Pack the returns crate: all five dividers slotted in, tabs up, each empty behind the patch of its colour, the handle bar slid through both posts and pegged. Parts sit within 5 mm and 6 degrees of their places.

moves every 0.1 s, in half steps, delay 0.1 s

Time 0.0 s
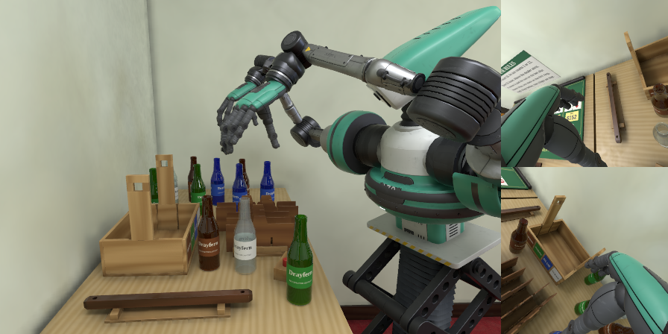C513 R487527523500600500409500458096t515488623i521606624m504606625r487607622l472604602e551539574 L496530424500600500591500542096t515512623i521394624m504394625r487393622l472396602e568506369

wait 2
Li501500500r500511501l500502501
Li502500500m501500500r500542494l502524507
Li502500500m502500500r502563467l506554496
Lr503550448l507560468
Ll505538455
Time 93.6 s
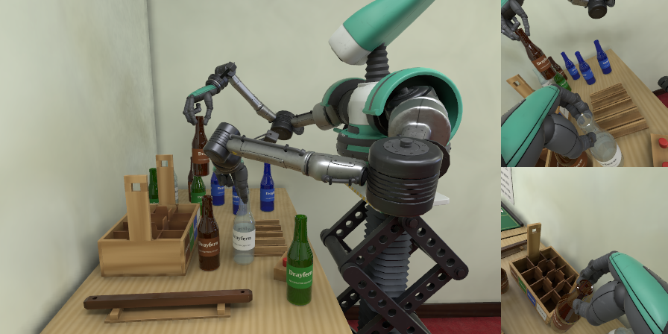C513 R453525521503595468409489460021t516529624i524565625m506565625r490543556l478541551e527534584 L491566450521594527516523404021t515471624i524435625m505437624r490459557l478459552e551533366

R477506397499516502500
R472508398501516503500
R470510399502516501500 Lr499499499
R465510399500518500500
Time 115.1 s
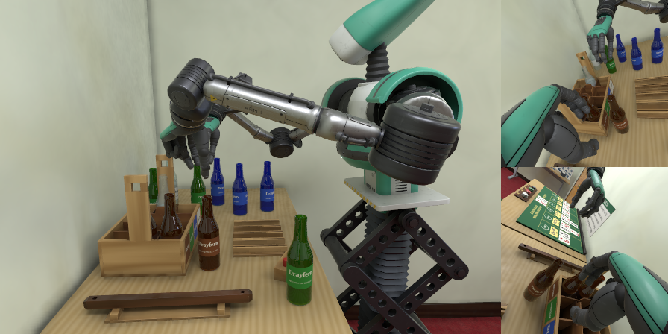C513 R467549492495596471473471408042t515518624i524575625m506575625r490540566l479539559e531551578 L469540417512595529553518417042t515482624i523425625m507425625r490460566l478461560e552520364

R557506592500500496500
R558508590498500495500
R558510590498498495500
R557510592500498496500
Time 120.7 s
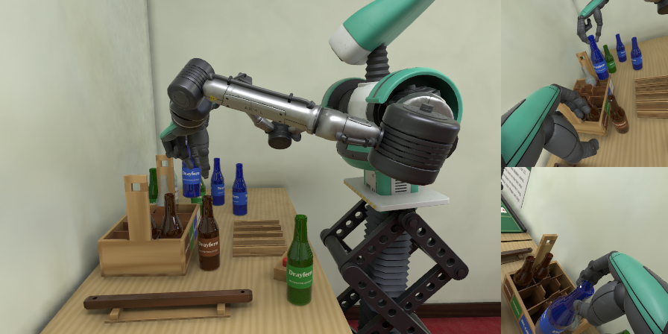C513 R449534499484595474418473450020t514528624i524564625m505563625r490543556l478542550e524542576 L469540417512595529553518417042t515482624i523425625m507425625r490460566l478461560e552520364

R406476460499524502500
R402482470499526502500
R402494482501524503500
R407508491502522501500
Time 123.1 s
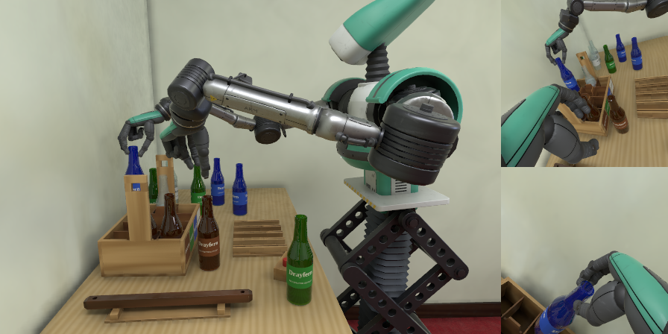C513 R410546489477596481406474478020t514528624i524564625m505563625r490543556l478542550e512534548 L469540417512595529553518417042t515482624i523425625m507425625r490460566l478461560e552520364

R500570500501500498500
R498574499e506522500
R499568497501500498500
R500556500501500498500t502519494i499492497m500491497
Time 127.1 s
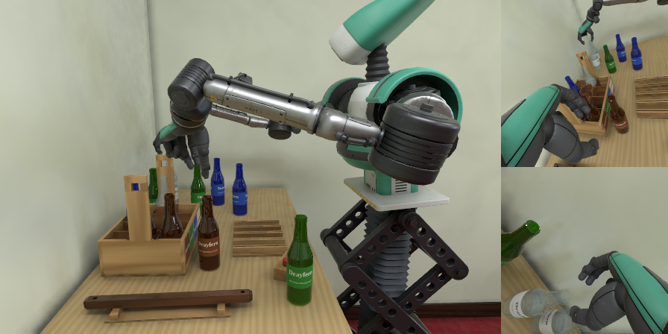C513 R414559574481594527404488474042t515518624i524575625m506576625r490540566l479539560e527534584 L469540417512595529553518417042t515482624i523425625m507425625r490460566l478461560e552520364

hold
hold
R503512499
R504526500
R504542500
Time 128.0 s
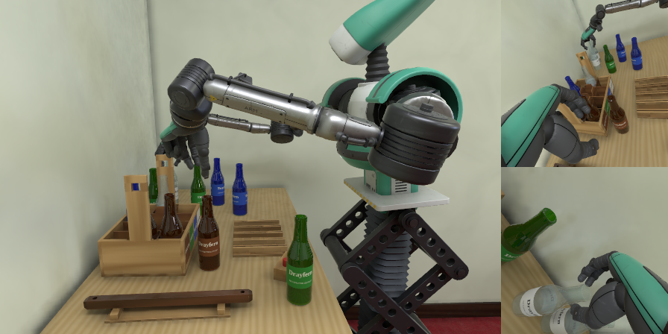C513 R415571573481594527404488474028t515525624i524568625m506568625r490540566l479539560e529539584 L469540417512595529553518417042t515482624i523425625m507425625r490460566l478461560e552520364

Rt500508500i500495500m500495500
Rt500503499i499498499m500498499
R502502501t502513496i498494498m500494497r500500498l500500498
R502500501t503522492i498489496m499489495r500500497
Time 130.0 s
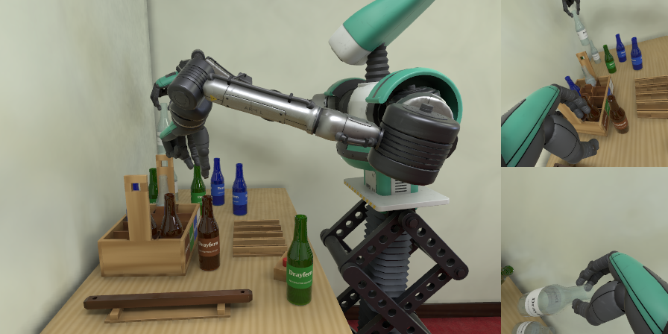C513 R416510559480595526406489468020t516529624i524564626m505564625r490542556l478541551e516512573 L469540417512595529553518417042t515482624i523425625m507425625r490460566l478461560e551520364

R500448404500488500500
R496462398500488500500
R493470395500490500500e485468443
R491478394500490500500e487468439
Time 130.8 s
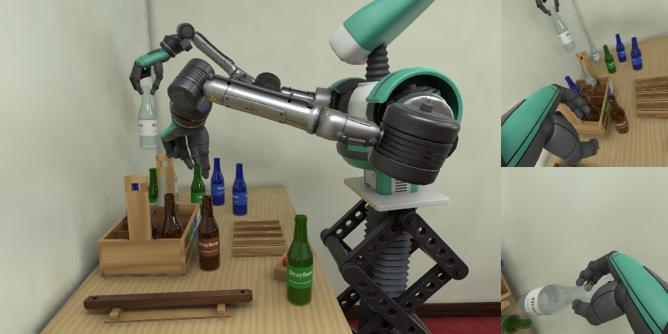C513 R413500517477595523412490454020t515529624i524563626m505564625r490542556l478541551e510500549 L469540417512595529553518417042t515482624i523425625m507425625r490460566l478461560e552520364

R489538438500482500500t500525491
R492562465500482500500
R494582487500484500500
R496596500500488500500
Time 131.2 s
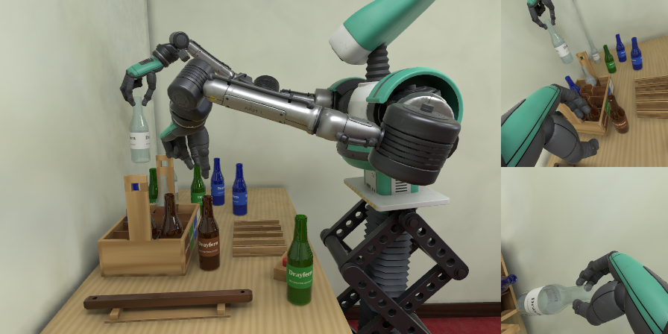C513 R411513505474595519419490442020t515529624i524563626m505564625r490542556l478541551e509506543 L469540417512595529553518417042t515482624i523425625m507425625r490460566l478461560e552520364

R497600501499492502500
R500590500500494500500e503558531
R500572500e505540521
R500546500
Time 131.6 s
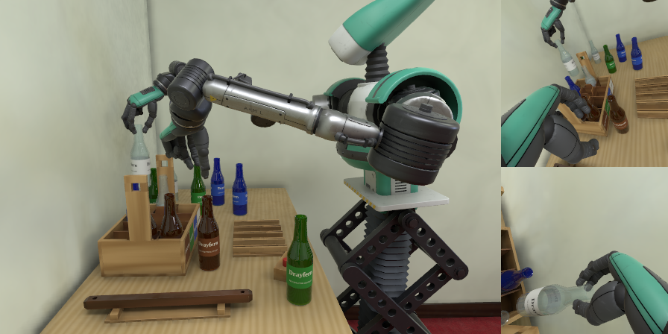C513 R410531505473595518422490438020t515529624i524563626m505564625r490542556l478541551e509517549 L469541417512595529553518417042t515482624i523425625m507425625r490460566l478461560e552520364

R503526499
R503514499
R502510501
R499508502
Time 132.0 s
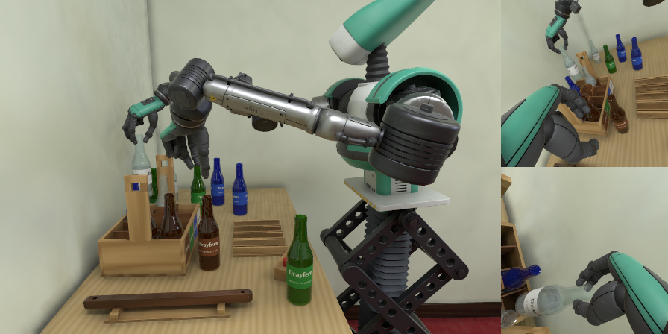C513 R410537505473595518422490438020t515529624i524563626m505564626r490542556l478541551e509522550 L469540417512595529553518417042t515482624i523425625m507425625r490460566l478461560e552520364

R499506502
R502502501
hold
hold
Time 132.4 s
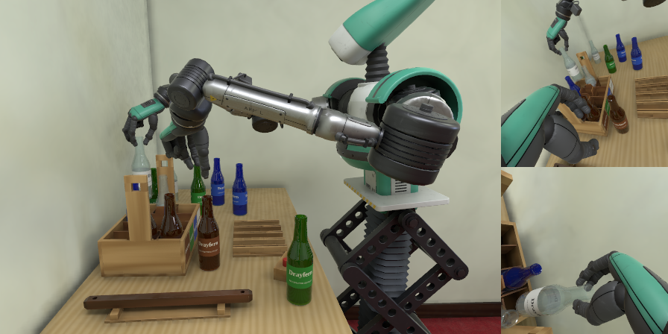C513 R410539505473595518422490438020t515529624i524563626m505564626r490542556l478541551e510523551 L469540417512595529553518417042t515482624i523425625m507425625r490460566l478461560e552520364

hold
R501504498
R500508496
R500512494
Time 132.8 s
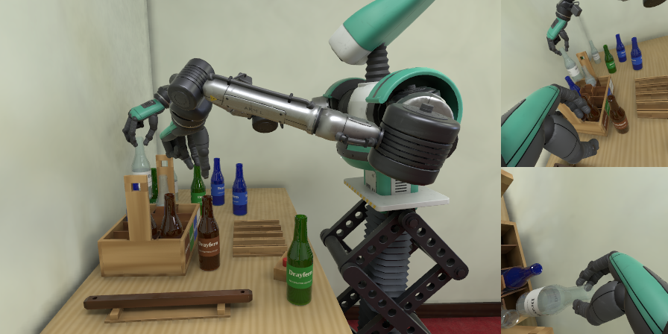C513 R410540505474595518422490438020t515529624i524563626m505564626r490542556l478541551e510523550 L469540417512595529553518417042t515482624i523425625m507425625r490460566l478461560e552520364

R502516494
R501526496
R500534500
R502540501
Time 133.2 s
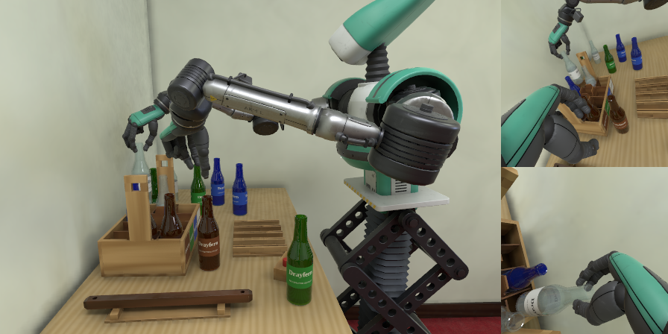C513 R410546504474595518422490438020t515529624i524563626m505564626r490542556l478541551e510526551 L469540417512595529553518417042t515482624i523425625m507425625r490460566l478461560e552520364

R502538501
R502532501
R500522500
hold
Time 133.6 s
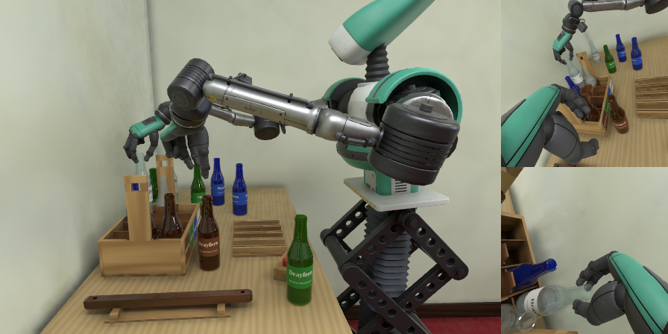C513 R410553504473595518422490438020t515529624i524563626m505564626r490542556l478541551e511530552 L469540417512595529553518417042t515482624i523425625m507425625r490460566l478461560e552520364

hold
hold
hold
hold
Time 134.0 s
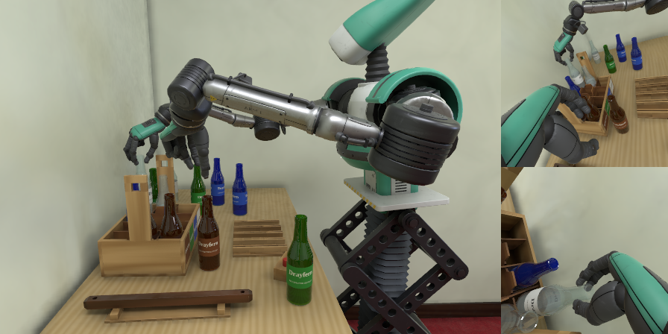C513 R410553504474595518422490438020t515529624i524563626m505564626r490542556l478541551e511530552 L469540417512595529553518417042t515482624i523425625m507425625r490460566l478461560e552520364

hold
hold
R501530503496500499500
R500564506493500497500
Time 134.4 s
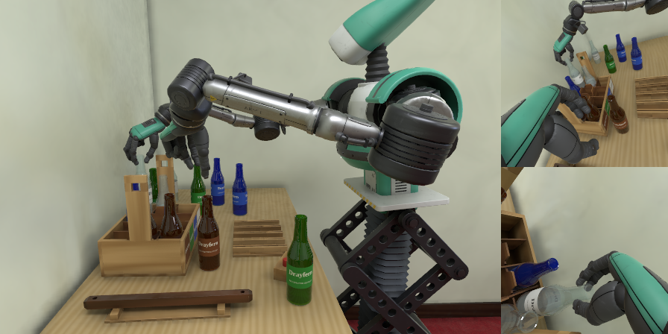C513 R410555504474595517422490438020t514529624i524563626m505564625r490542556l478541551e511531552 L469540417512595529553518417042t515482624i523425625m507425625r490460566l478461560e552520364

R497572507
R498558506496500499500t500519494i498490497m500491496
R499540502t500506499i499497499m500497499
R502526501t500499500i500501500m500501500
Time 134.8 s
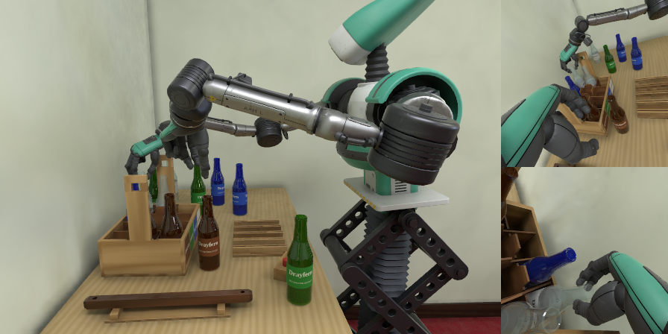C513 R410569505476596514422489439021t514528624i524563626m505564626r490542556l478541551e513537552 L468540417512595529553518417042t515482624i523425625m507425625r490460566l478461560e552520364

R502510501t500499500i500501500m500501500
Rt500499500i500502500m500502500
Rt500498500i500502500m500502500
Rt500495500i500506500m500505500r500499501l500499501
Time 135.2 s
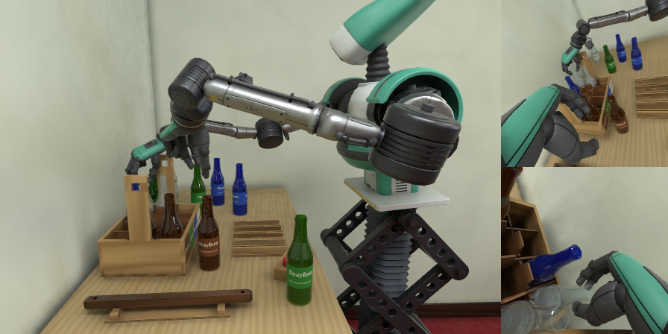C513 R410570505475596514422489438025t514526625i524566626m505567626r490542556l478541551e513538552 L469540417512595529553518417042t515482624i523425625m507425625r490460566l478461560e552520364

Rt501494500i500508500m500506500r500497503l501498503
Rt501497500i500505500m501504500r500498506l501498505
hold
Rr500500503
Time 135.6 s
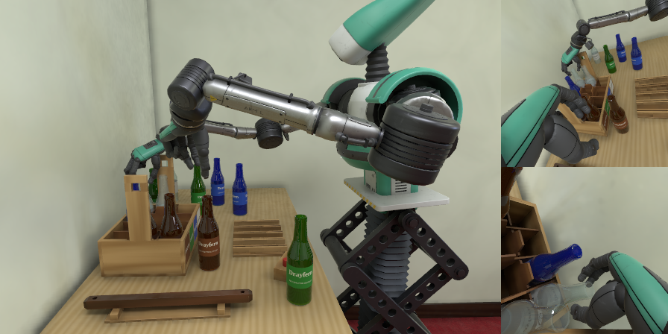C513 R410570505475596514422489439036t515521624i524573626m506572626r490540561l479539555e513538552 L469540417512595529553518417042t515482624i523425625m507425625r490460566l478461560e552520364

Rr500500502l500500502 Le496520505
Rr500500502 Le490534509
Rr500500502l500500502 Le489540513
Ri500499500r500500502 Le488542515
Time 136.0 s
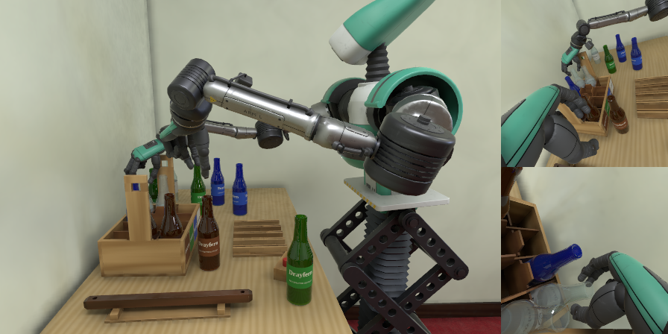C513 R410570505475596514422489439036t515521624i524573626m506572626r490540564l478539557e513538552 L469540417512595529553518417042t515482624i523425625m507425625r490460566l478461560e551524365

Rr500500502l501500502 Le487542518
Le483544521
Rl500500501 Le482544525
Le481546529
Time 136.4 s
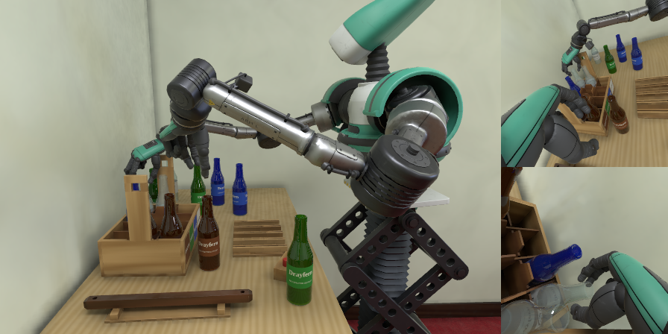C513 R410570505475596514422489438036t515521624i524572626m506572626r490540566l479539559e513538552 L469540417512595529554518417042t515482624i523425625m507425625r490460566l478461560e547536370

Le479544533
R500500500 Le478540535
hold
Le494508511
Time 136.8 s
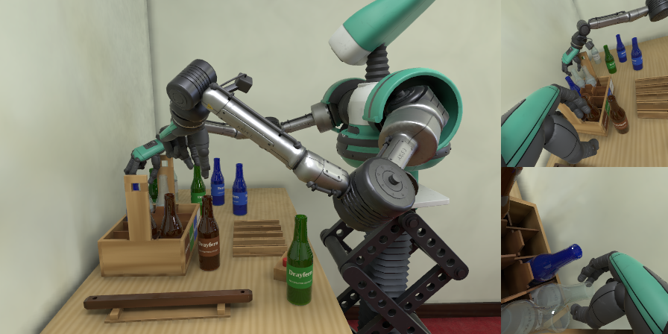C513 R410570505475596514422489439036t515521624i524572626m506572626r490540566l478539559e513538552 L469540417512595529554518418042t515482624i523425625m507425625r490460566l478461560e543543376

L501498498
hold
hold
R500484500 L513504500499502502500
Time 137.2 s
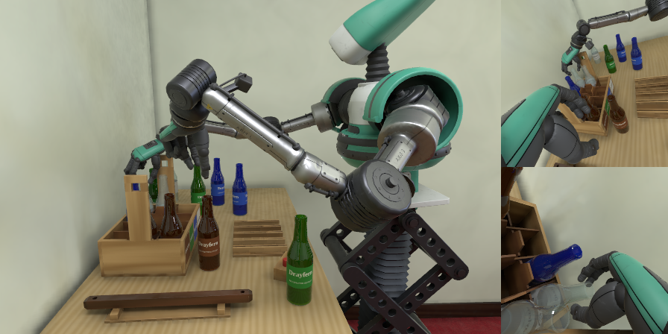C513 R410570505475596514422489439036t515521624i524572626m506572626r490540566l478539559e513538552 L469540417513595529553518417042t515482624i523425625m507425625r490460566l478461560e543544376

R500466500 L530508501499504502500
R495440502498500499500 L556514500502506501500
R489422507496498499500t500498500i500502500m500502500 L577522501502508501500
R483412511494498498500t500497500i500503500m500503500 L590528500502510501500
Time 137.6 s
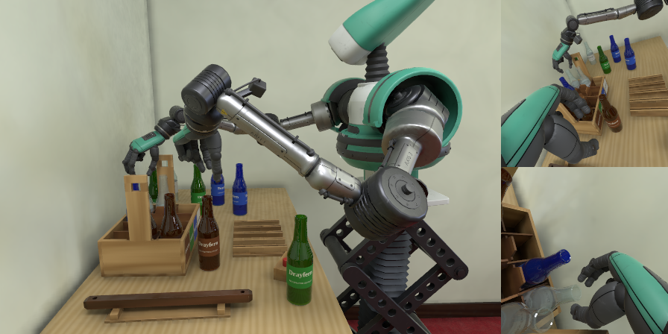C513 R408559506476596513422489438036t515521624i524572626m506573626r490540566l478539559e511532551 L479544417512595529550519415042t515482624i523425625m507425625r490460566l478461560e552547372

R485416522493500495500 L594530499504510501500
R503430544489500494500e500464523 L594532499504510501500
R525448565487498495500e511492562 L594532499502510501500
R546470582487498495500 L596532502502510501500
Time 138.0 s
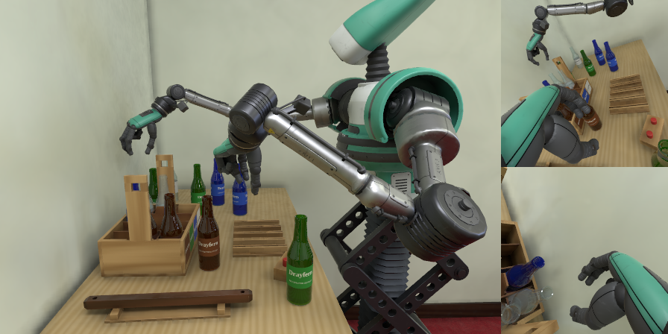C513 R408545512479598507422487439041t515519624i524575626m506575626r490540566l478539559e510525551 L497550417512595530544522413042t515482624i523425625m507425625r490460566l478461560e567551368

R558488584487498495500 L595534504502510501500
R564502584489498494500 L589534502503510499500
R565514582491498495500 L582532497503508499500
R565524578491500495500 L563524498503506499500
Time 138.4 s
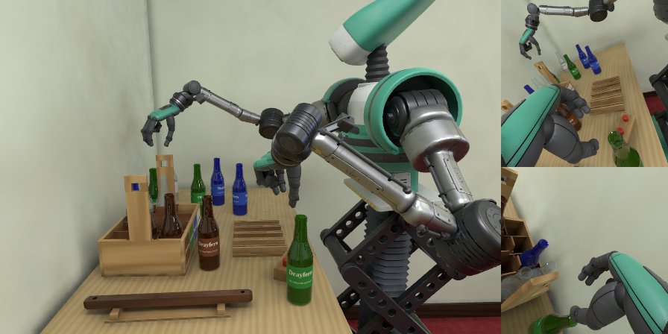C513 R422543532482598497423484439041t515519624i524575626m506575626r490540566l478539559e520533574 L518557417513594531538524411042t515482624i523425625m507425625r490460566l478461560e588562373

R565534576493500495500 L540516500500504500500e537510514
R564542573495500496500 L519508501e521496501
R563548571495500496500 L506502500501502498500
R561548566495498496500
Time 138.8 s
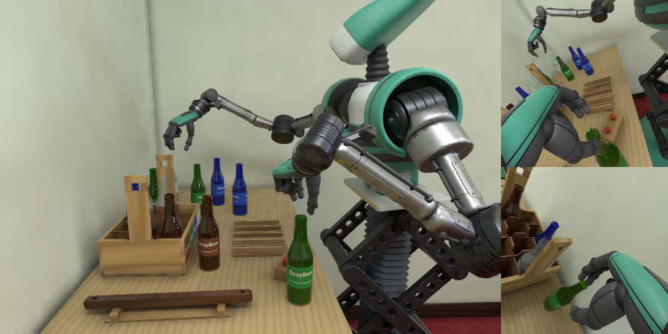C513 R434550545484598494422483439041t515519624i524575626m506575626r490540566l478539559e530538586 L524559417513594530536524410042t515482624i523425625m507425625r490460566l478461560e594563374

R557546560495498496500
R543534546
R527522530496500499500
R512510513
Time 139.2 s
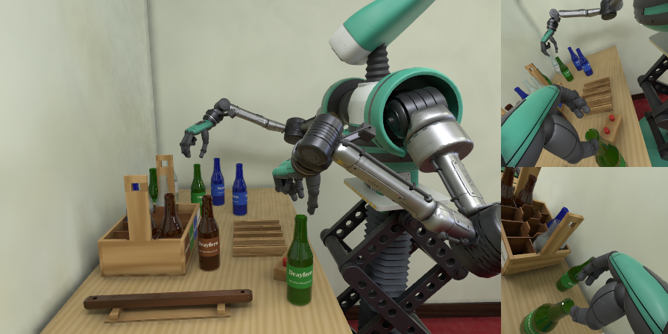C513 R444558557485598491422483439041t515519624i524575626m506575626r490540566l478539559e544541596 L524559417514594531536524410042t515482624i523425625m507425625r490460566l478461560e594563374

hold
hold
hold
hold
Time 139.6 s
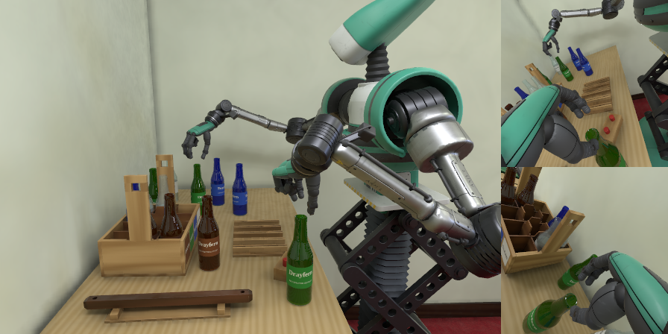C513 R445559558486598490422482439041t515519624i524575626m506575626r490540566l478539559e547541598 L524560417514594531536524410042t515482624i523425625m507425625r490460566l478461560e594563374

R502500501
hold
R500500500
hold
R500500500
hold
R499506502 L498506499
R501518503 L494518500
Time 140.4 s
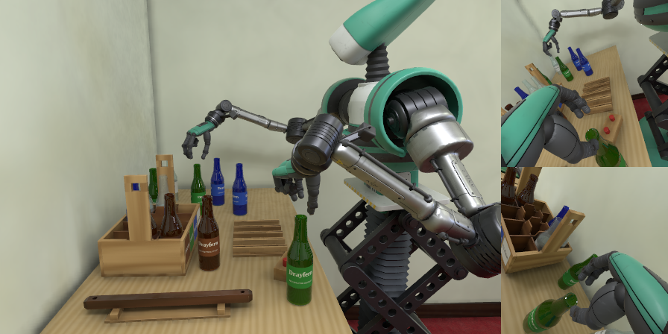C513 R445560558486598490422482439041t515519624i524575626m506575626r490540566l478539559e547542598 L524560417514594531536524410042t515482624i523425625m507425625r490460566l478461560e594563374

R502534501499500497500 L491532501
R501546503 L494546500
R501550503t500507500i500493500m500493500 L498550499t500494500i500505500m500505500
R502540501t500512500i500487500m500488500 L498540499t500489500i500511500m500510500
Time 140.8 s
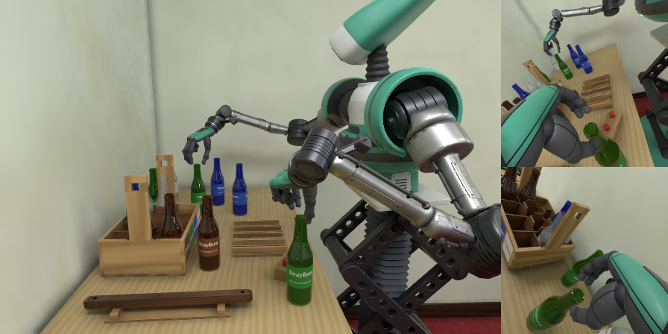C513 R446568558487599489422483440041t515519624i524575626m506575626r490540566l478539559e548544597 L522568417514594531536524410042t515481624i523425625m507425625r490460566l478461560e596565377

R501524498t500513500i500486500m500487500 L500524500t500488500i500512500m500511500
Rt500507500i500493499m500493499 L500510500t500490500i500511500m500511500
Rt500504499i499496499 Lt501496499i500502499m499501499
Rt501514495i498493497m499493496r500501498l501501498 Lt501487495i499506497m499503497r500499498l501500497
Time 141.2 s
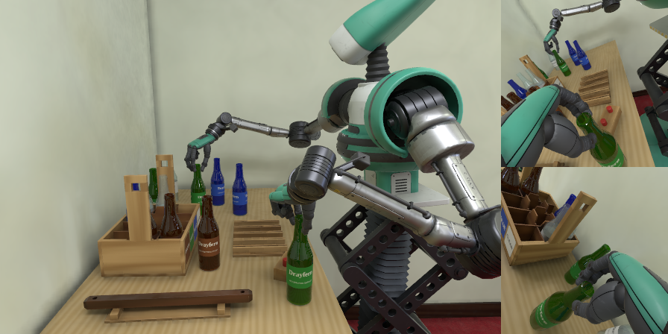C513 R446572558487599489422483440022t515527625i525564626m507565627r490540566l478539559e549545597 L522572417514594531536524410023t515472625i524434626m507435626r490460566l478461560e597565377

Rt503524492i498488496m499488495r500500497 L500500500t502477491i498511495m499508495r500500497
R499500502t503526490i498487495m499487494r500500497l501500497 Lt502479492r500500497
R499492502t503526491i498486496r500500497l500500498 L500492500t502479493i498514496m500511497r500500497l501499497
R500480500t503525491m500486494r500500497l500500498 L499486502r500500497
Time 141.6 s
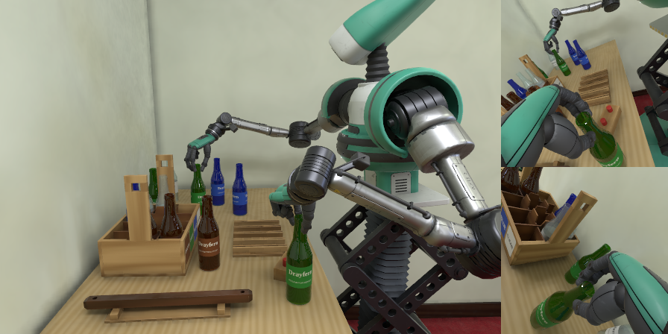C513 R446572558487599489422483439020t515529624i524563625m506565626r490540563l479539557e549545597 L522572417514594531536524410021t515470623i524433625m506435624r490460563l479461557e597565377

R500470500r500500497l501500498 L494474504499498502500m500510497r500500497l500500498
R502468501m500487495r500500497l501501498 L486460510500494500500t502478492r500500497l500500498
R502474501 L476444519500486500500
R500486500i497487495r500501497l500500498 L462432528500480500500r500499498l500499498
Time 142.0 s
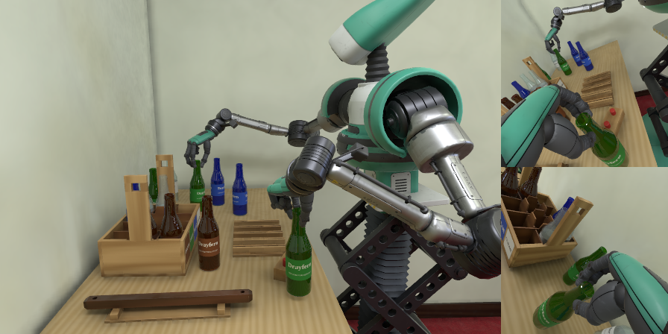C513 R446567558487599489422483440020t515528624i525563626m506564625r490540559l479540554e548544597 L520566419513594531539524411020t515470624i524435625m506436625r490460559l479460553e593564375

L452424535500476500500
R500498500l500500498 L448422540500474500500
L446420542500472500500t503478492r500499499l500499499
Rt503526491r499501499l500501499 L444420541500472500500
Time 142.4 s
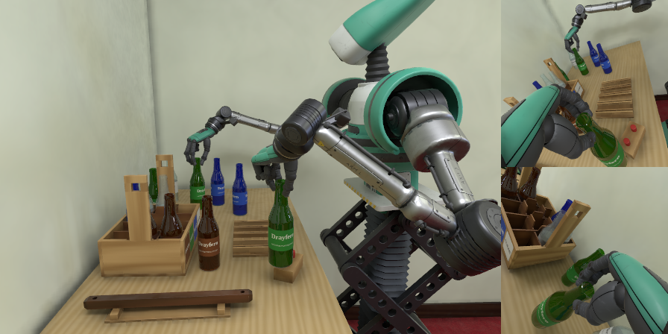C513 R445566558487599489422483440020t515528624i524562626m506564626r490541557l479540552e548543597 L509550427508594532554523419020t515470624i524435625m506436625r490459557l478459552e580555368

L441422542500472500500
L438424541502472501500r499499499
Rr500502499l500501499 L435426542502472501500e422444496
L431428540502472501500e408462517
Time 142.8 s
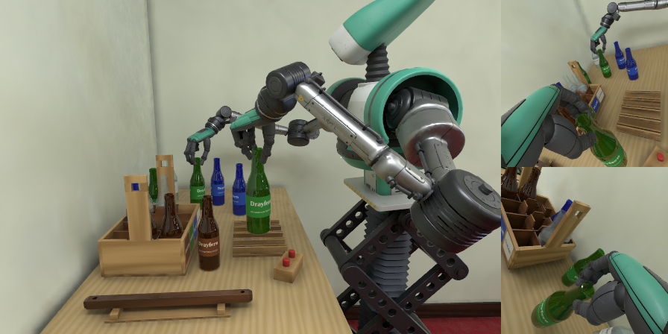C513 R446566558487599489422483440020t515528624i524562625m506564626r490542556l478541551e548543597 L496533435502595532570522432020t515470624i524435625m506436625r490458556l478458551e564541364

L427430541502474501500e401472531
L423436539499474502500e400476544
L419442540499476502500
L415448538500478500500
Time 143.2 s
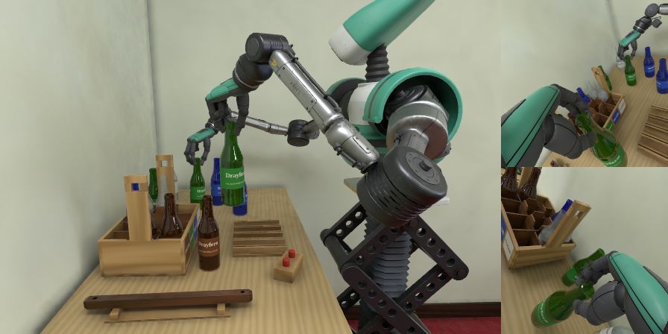C513 R446566558487599489422483440020t515528624i524562625m506564626r490543556l478542550e548543597 L482521442497595532580521444020t515470624i524435625m506436625r490458556l478458551e548537369

L411458537500478500500
L407466537499478502500
L404476539499478502500
L404484539499478502500
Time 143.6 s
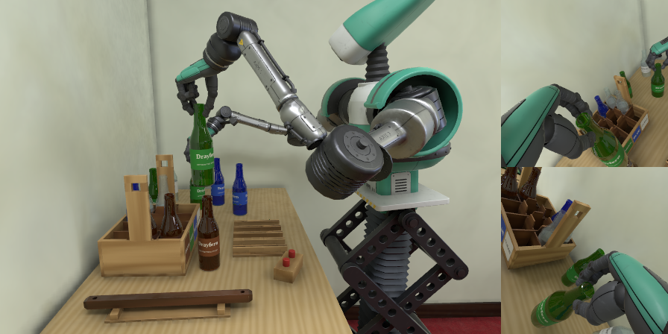C513 R446566558487599489422483440020t515528624i524562625m506564626r490543556l478542550e548543597 L460511451492595531589521459020t515470624i524435625m506436625r490458556l478458551e528528385

L402494540501478503500
L402502540501478503500
L402512540500478500500
L404518539500480500500
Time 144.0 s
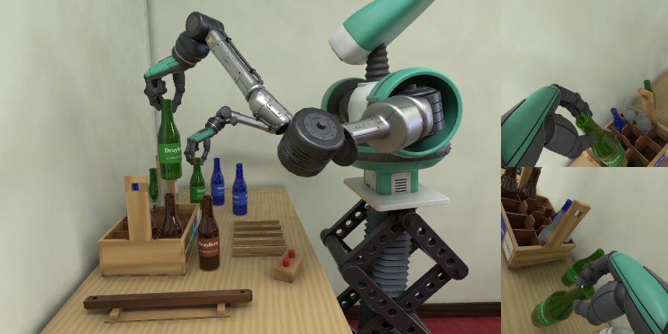C513 R445566558487599489422483440020t515528624i524562625m506564626r490543556l478542550e548543597 L439511459487595529594521474020t515470624i524435625m506436625r490458556l478458551e519522399

L407528537499478502500
L411540537499476502500
L421554534499476502500
L434568528499478502500
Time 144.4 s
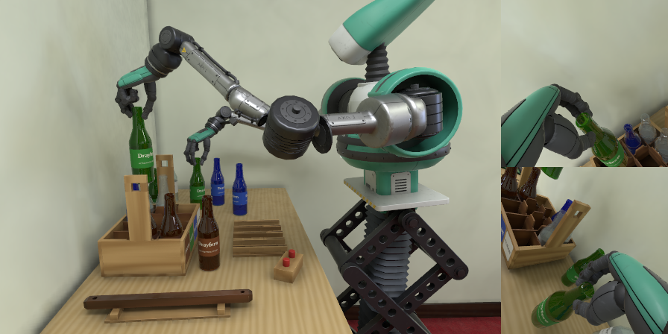C513 R445566558487599489422483440020t515528624i524562625m506564626r490543556l478542550e548543597 L419518466483595527597520489020t515470624i524435625m506436625r490458556l478458551e513518413

L451574522499480502500
L469572514500482500500
L484558509500486500500
L494536504499492502500
